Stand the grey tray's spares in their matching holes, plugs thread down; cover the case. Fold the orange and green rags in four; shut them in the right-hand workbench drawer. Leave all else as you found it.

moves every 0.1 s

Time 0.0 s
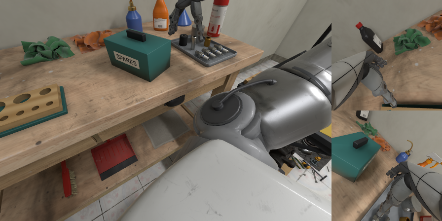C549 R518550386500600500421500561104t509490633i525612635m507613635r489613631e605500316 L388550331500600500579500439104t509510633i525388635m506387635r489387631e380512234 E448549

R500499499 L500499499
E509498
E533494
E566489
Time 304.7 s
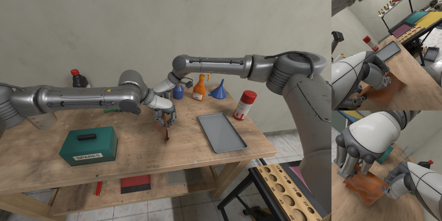C542 R494613380498600499402497478000t518546632i525562635m506561634r488547560e591547341 L500612353502600500402502478001t518455632i525438635m507438635r489454561e393557316 E492542

R515509501t500511496 L515510500t501489496
R515510501t500511496e506505498 L514510501t501489496e514508507
R514509501t500511496 L514510501t501489496e512505506
R514509501t500511496 L514509500t501489496
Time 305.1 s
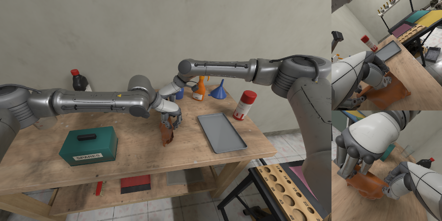C542 R502618381497600499402497478000t518546632i525562635m506561634r488547560e595549339 L508618354502600500402502478001t518455632i525438635m507438634r489454561e399560319 E492542

R514510501t500511496 L514509501t501489496
R514510501t500511496 L515510501t501489496
R514510501t500511496 L514510501t501489496
R514510501t500511496 L514510500t501489496
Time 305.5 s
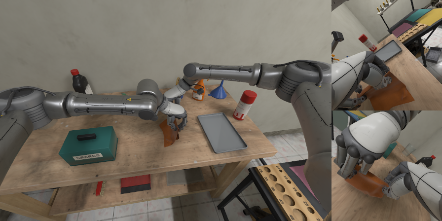C542 R508623382497600499402497479000t518546633i525562635m506561634r488547560e599552337 L514622355502600500402502478001t518455632i525438635m507438635r489454561e405563321 E492542

R514510500t500511496 L514510500t501489496
R514510500t500511496e504505498 L514510500t501489496
R514510501t500511496 L513510500t501489496
R513510501t500511496 L513511500t501489496
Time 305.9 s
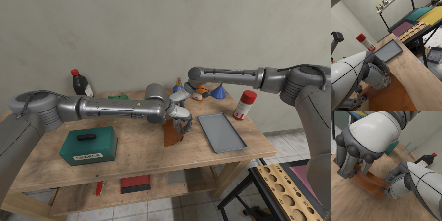C542 R514628383497600499402497478000t518546633i525562635m506561634r488547560e602554336 L520627355502600500402502478001t518455632i525438635m507438635r489454561e411568323 E492542

R513510501t500511496 L513511501t501489496
R513510501t500511496 L514510501t501489496
R513510501t500511496 L513510501t501489496
R513510500t500511496 L513510500t501489496
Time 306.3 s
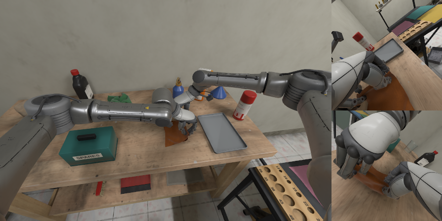C542 R520633384497600499402497478000t518546633i525562635m506561634r488547560e604557334 L526632356502600500402502478001t518455632i525438635m507438635r489454561e417571324 E492542

R514510500t500511496 L513510500t501489496
R514510501t500511496 L513510500t501489496
R513511501t500511496 L513511500t501489496
R512510501t500511496e502505498 L512510501t501489496
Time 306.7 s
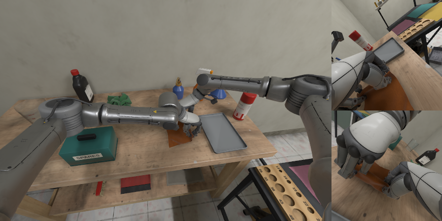C542 R526638385497600499402497478000t518546633i525562635m506561634r488547560e607560333 L532638357502600500402502478001t518455632i525438635m507438635r489454561e423575325 E492542

R510508501t500511495e499503500 L511508500t501489496
R508506500t500511495 L508506500501500499500t501489496
R505504499t500511496 L506504499t501489496
R503502499t500511496 L503503499t501489496
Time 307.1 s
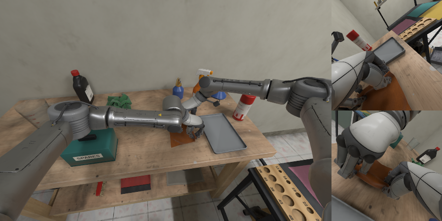C542 R530641385497600499402497478000t518546632i525562635m506561634r488547560e608562332 L536641358502600500402502478001t518455632i525438635m507437635r489454561e427578325 E492542

Rt500511496 Lt501489496m499506497
Rt500511496 Lt501489496
Rt500511496 Lt501489496
Rt500511496 Lt501489496
Rt500509497i499493498m500495498 Lt500490497i499507498m500505498
Rt499500499i500499499m501501499r501498504 Lt499499499i500501499m500500499r500502504
Rt498488501i501506500m501508500r501497507 Lt498510501i500494500m501494500r500503507
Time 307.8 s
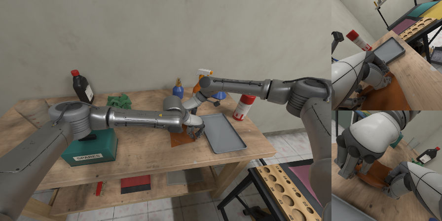C542 R530641385498600499402497478000t518546632i525562635m506561634r489546561e608562332 L536641358502600501402503478002t518455633i525437635m506437635r489454561e428579325 E492542

Rt497484502i501509500m500510501r500498507 Lt497515501i500492500m501491500r500502507
Rt497484502i501509501m500510502r500499506 Lt497516502i500491501m501491501r500501506
Rt499492501m500505501r500499505 Lt499509501i500495501m500496501r500500505
Lt500503500i500499500
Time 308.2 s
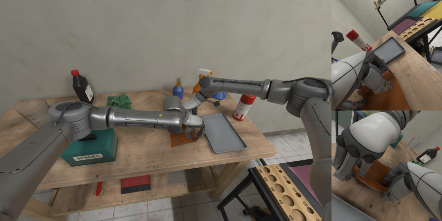C542 R530641385498600499402497478026t515530634i526571635m507572636r489544570e608562332 L536641358503600501402503478027t515471634i525428636m507428635r489456570e428579325 E492542

Lt500499500
R499498499t500498500i500501500m500501500 L499498499t500501500i500499500m500499500
R499496499 L499496499
R499493499t500498500i500502500m500502500 L499493499t500503500i500497500m500497500
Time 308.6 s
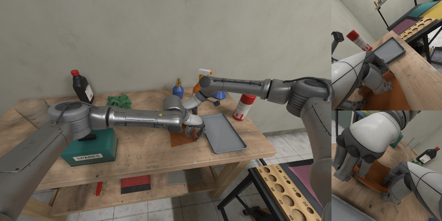C542 R530641385498600499402497478028t515528634i526573636m507573635r489543571e608562332 L536641358503600501402503478028t515472634i525427636m507427635r489456572e427578325 E492542

R500489498t500498500i500502500m500502500 L500489498
R500485498t500498500i499503500m500502500 L500485498i500498500m500497500
R499480499t500497500m500503500 L499480498t500502500i500498500
R499477499i500502500 L499477499t500502500i500497500m500498500
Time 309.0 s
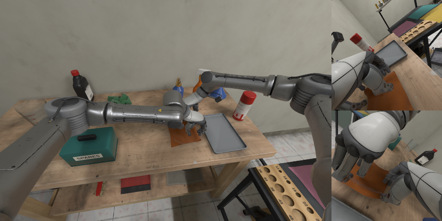C542 R530635385497600499402497479033t515526634i525575636m507575635r489543571e609559331 L536635358503600501402503478033t515474634i525425636m507424635r489456572e427575326 E492542

R499476499t500497500i500503500m500503500 L499476499t500503500i500497500m500497500
R499477499 L499477499m500498500
R500480498t499497500i500503500m500503500e500490501 L499480499t499503500i500497500m500497500
R500485498e498491502 L499485499
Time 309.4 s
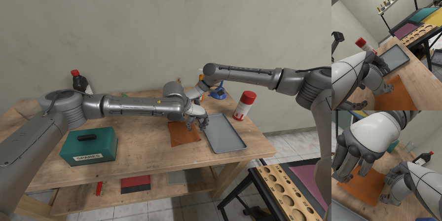C542 R530626385498600499402498478039t514524634i525578636m507578635r489543571e611554331 L536625358503600501402503478039t514477634i525422636m507422636r489456572e426569327 E492542

R499492499e497498502 L499492498
Le501496501
hold
hold
